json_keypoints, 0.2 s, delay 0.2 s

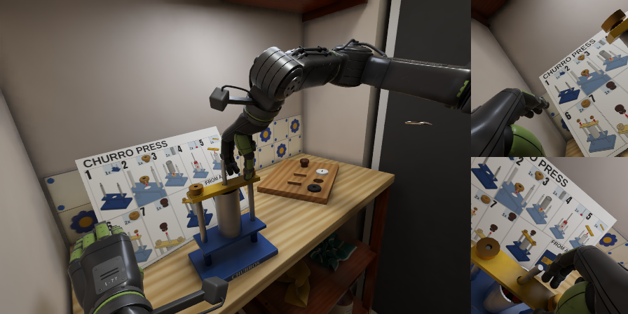R 463 61 217, 0 0 -100, 98 -17 0, 34, tips 15 22 124, 24 71 125, 6 71 125, -10 40 66, -21 39 59. L 511 321 130, 76 -14 -64, -63 11 -77, 96, tips 15 12 123, 21 -106 124, 4 -106 125, -13 -107 122, -28 -104 102. Base. Camera 143 383 407, 68 -66 -32, -72 -69 -9
{"right": {"points": [463.1, 61.4, 337.3, 436.6, 65.6, 217.2, 489.9, 56.2, 217.3], "thumb": [15.3, 22.3, 124.5], "index": [23.8, 71.5, 125.2], "middle": [6.2, 71.2, 125.3], "ring": [-9.9, 40.3, 66.2], "little": [-21.2, 39.1, 59.4]}, "left": {"points": [420.8, 338.1, 206.7, 474.9, 327.2, 85.4, 547.9, 314.3, 174.6], "thumb": [15.1, 12.0, 123.1], "index": [21.1, -105.7, 124.2], "middle": [4.0, -106.2, 125.3], "ring": [-12.5, -106.9, 121.6], "little": [-28.1, -104.4, 102.2]}, "base": [0.0, 0.0, 0.000]}

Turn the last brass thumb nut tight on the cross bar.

{"right": {"points": [457.2, 35.9, 336.8, 431.3, 40.6, 216.8, 483.9, 31.3, 216.9], "thumb": [14.5, 22.6, 124.5], "index": [23.8, 70.8, 125.6], "middle": [6.1, 71.1, 124.7], "ring": [-10.0, 40.2, 65.3], "little": [-21.0, 39.0, 59.5]}, "left": {"points": [419.8, 335.0, 208.1, 474.0, 324.5, 86.8, 547.0, 311.3, 176.0]}}
